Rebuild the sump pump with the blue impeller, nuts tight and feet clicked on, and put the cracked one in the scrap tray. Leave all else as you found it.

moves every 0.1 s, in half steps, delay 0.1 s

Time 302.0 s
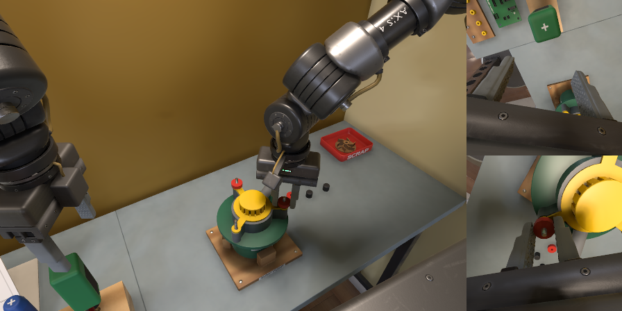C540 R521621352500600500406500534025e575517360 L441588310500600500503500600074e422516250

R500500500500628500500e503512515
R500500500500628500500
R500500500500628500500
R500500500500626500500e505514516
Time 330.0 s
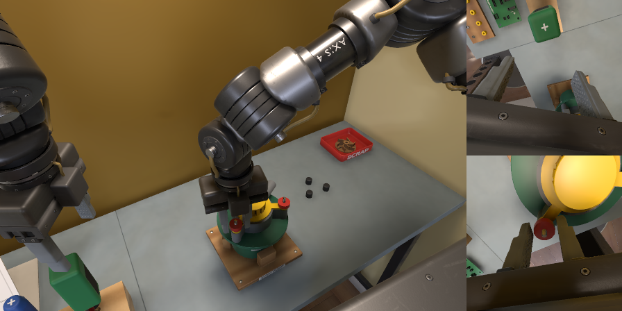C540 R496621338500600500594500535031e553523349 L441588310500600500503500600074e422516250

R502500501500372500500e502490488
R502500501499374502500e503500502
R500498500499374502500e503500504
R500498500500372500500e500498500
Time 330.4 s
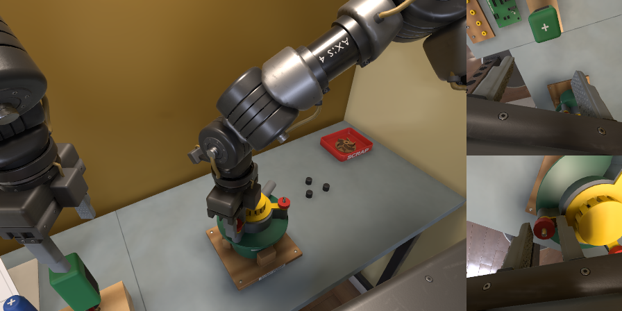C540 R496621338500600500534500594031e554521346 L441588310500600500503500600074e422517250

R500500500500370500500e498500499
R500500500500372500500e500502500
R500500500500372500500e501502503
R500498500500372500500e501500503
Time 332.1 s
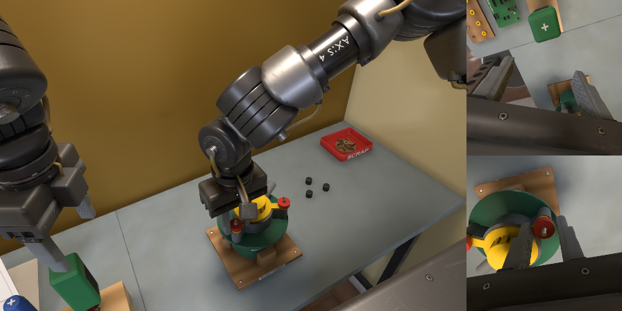C540 R496621338500600500410500456026e554521346 L441588310500600500503500600074e422516250

R500500500500624500500
R500500500500628500500
R500500500500628500500
R500500500500628500500
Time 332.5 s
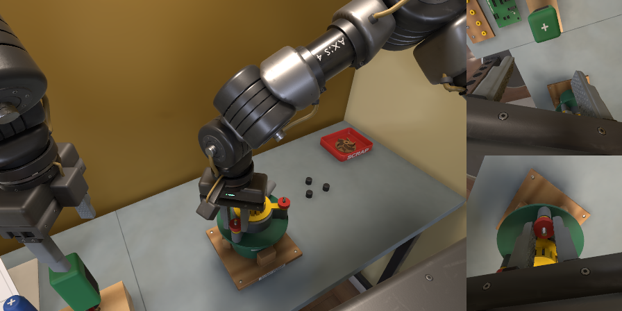C540 R496621338500600500402500522023e554526351 L441588310500600500503500600074e422516250

R500500500500628500500
R500500500500630500500
R500500500500628500500
R500500500500628500500
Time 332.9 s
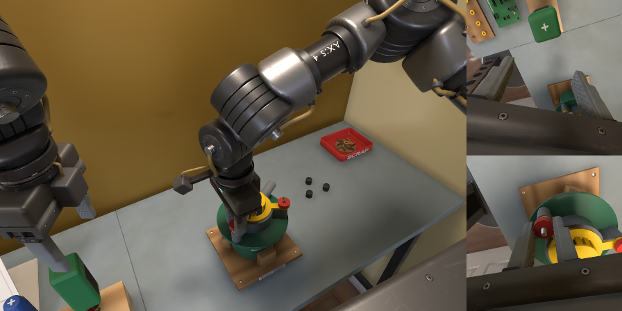C540 R496621338500600500464500593023e553531356 L441588310500600500503500600074e422516250

R500500500500628500500e499516511
R500500500500628500500e501504503
R500500500500628500500e502500501
R500500500500628500500e502500501
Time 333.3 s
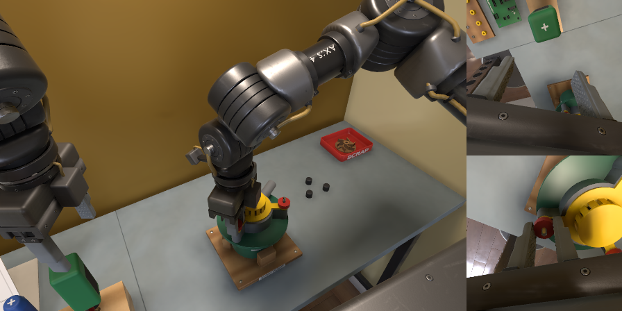C540 R496621338500600500548500588023e552535358 L441588310500600500503500600074e422516250

R500500500500628500500e502500501
R500500500500628500500e500498500
R500500500500628500500e502500501
R500500500500628500500e502500501
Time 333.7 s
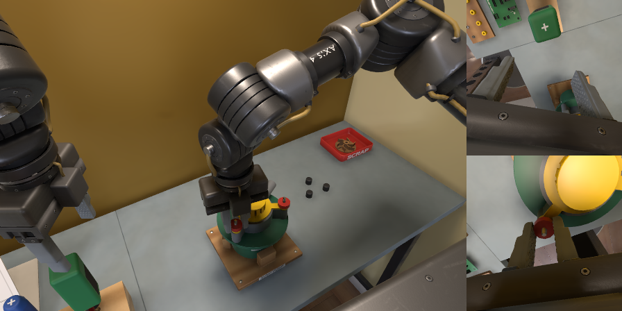C540 R496621338500600500598500520023e552535358 L441587310500600500503500600074e422516250

R500500500500630500500e502500501
R502500501500630500500e502498501
R502500501500626500500e502500501
R502500501500628500500e502500501
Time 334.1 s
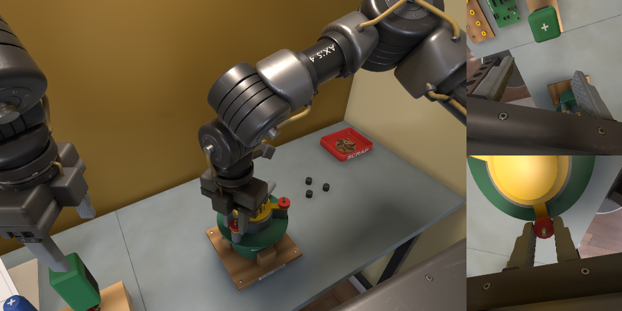C540 R496621338500600500579500438023e552535358 L441587310500600500503500600074e422516250

R502500501500628500500e499502502
R502500501500628500500e500500500
R502500501500628500500
R502500501500602500500
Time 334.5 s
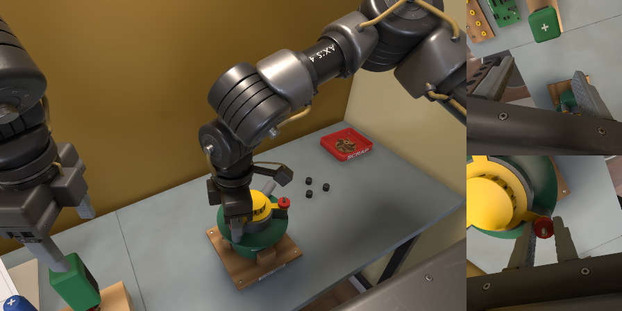C540 R496621338500600500503500400023e553535359 L441588310500600500503500600074e422516250

R502500501500558500500
hold
hold
hold
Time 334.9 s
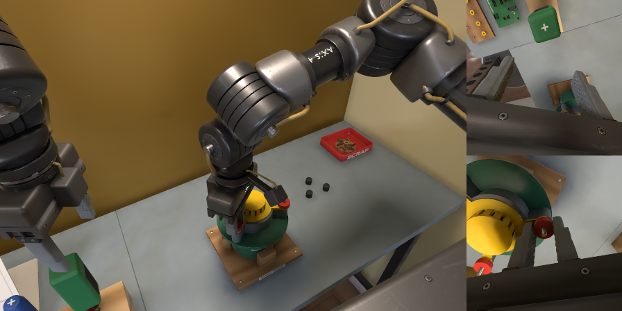C540 R496621338500600500458500409023e552537360 L441588310500600500503500600074e422517250

R502500501500450500510e504484493
R502500501500402500508
R502500501500374500500
R502500501500372500500e505470480
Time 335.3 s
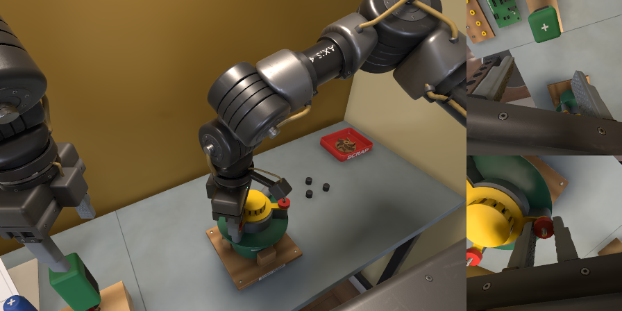C540 R496621338500600500486500401023e553535359 L441588310500600500503500600074e422516250

R502500501502370501500
R502500501502370501500
R501500498500370500500
R498500499500370500500e501472473
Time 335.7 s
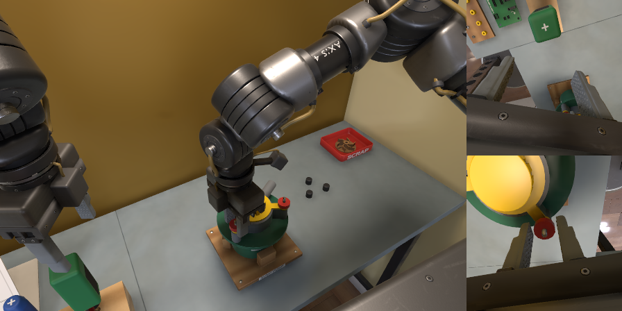C540 R496621338500600500567500425031e553530355 L441588310500600500503500600074e422517250

R498500499500372500500
R500498500502372501500
R500498500500372500500
R500500500500372500500e501474470
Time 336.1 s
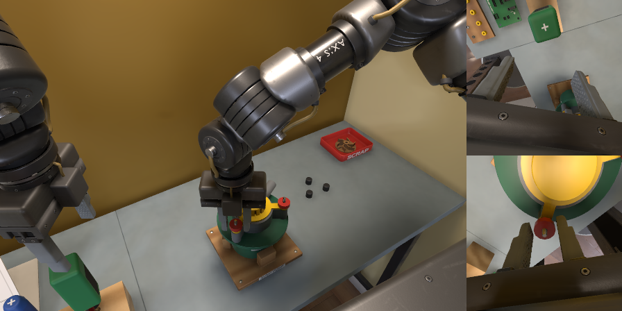C540 R496621338500600500600500504031e554525350 L441588310500600500503500600074e422517250

R500500500500374500500e499482481
R503500499500372500500
R501500498500372500500e502500501
R502500501500372500500e502504505
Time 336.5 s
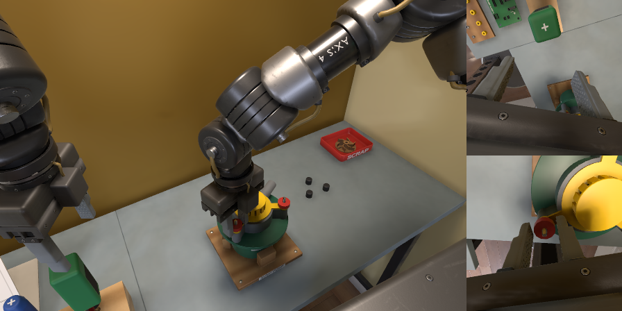C540 R496621338500600500562500579031e553521346 L441587310500600500503500600074e422516250

R499498502500372500500e503502504
R499498502500372500500e501500503
R500500500500372500500
R501500498500372500500e500500500
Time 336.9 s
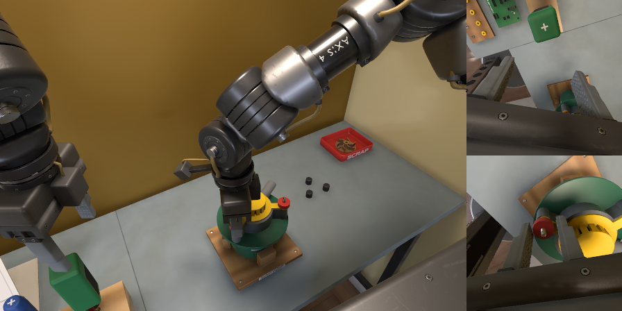C540 R496621338500600500480500598031e554521346 L441588310500600500503500600074e422516250

R502500501500374500500e502504505
R500500500500372500500e501502503
R500500500500372500500e499502502
R501500498500372500500e499498497
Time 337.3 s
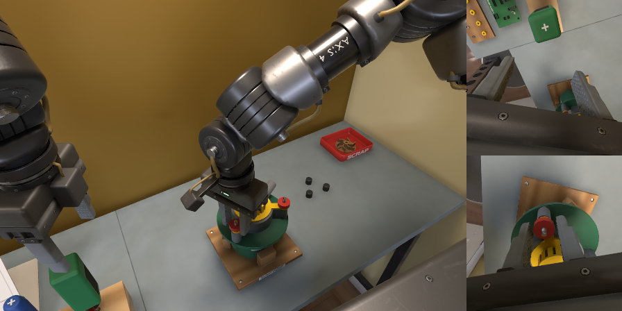C540 R496621338500600500412500548031e554521346 L441588310500600500503500600074e422516250

R500500500500372500500e500500500
R502500501500378500500e500504504
R500500500500420500500
R500500500500466500500
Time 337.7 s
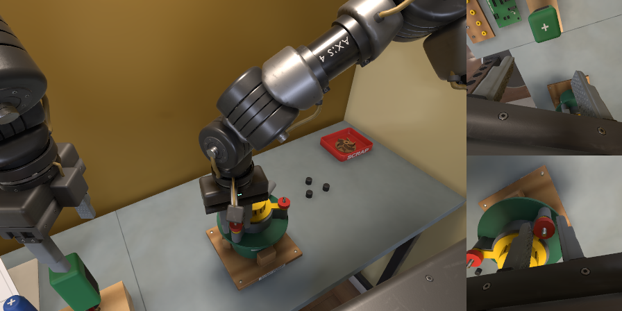C540 R496621338500600500406500465031e554521347 L441588310500600500503500600074e422516250

R500500500
hold
hold
R500500500500548500469
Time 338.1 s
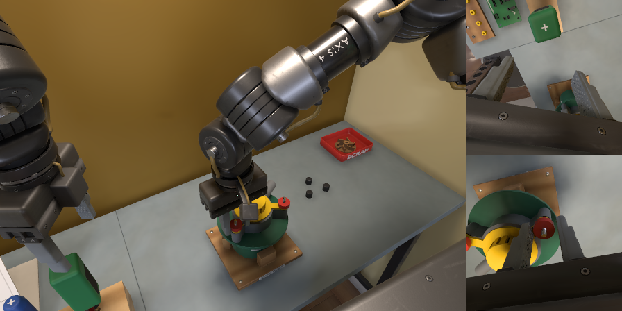C540 R496621338500600500413500451031e554522347 L441588310500600500503500600074e422516250

R500500500500596500500
R500500500500624500500
R502500501500628500500
R500500500500630500500
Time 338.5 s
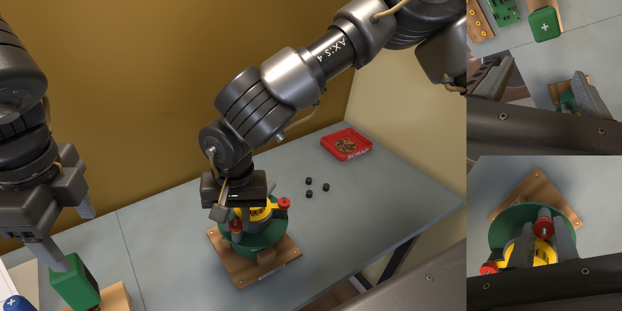C540 R496621338500600500401500511024e553524350 L441588310500600500503500600074e422516250

R500500500500628500500
R500500500500626500500
R500500500500626500500
R500500500500626500500
